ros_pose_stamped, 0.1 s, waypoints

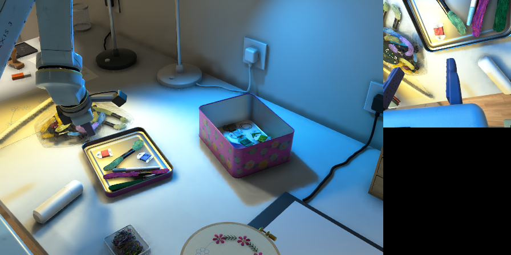R 440 219 128, 29 16 -94, -36 -89 -26, 72. Camera 68 -511 684, 56 59 -58, 72 -70 -2
pose: {position: {x: 0.4404, y: 0.2185, z: 0.1279}, orientation: {x: -0.965, y: 0.201, z: -0.127, w: 0.110}}
gripper: {position: 0.0716}

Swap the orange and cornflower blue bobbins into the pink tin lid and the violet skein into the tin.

pose: {position: {x: 0.4362, y: 0.2159, z: 0.1343}, orientation: {x: -0.963, y: 0.201, z: -0.133, w: 0.119}}
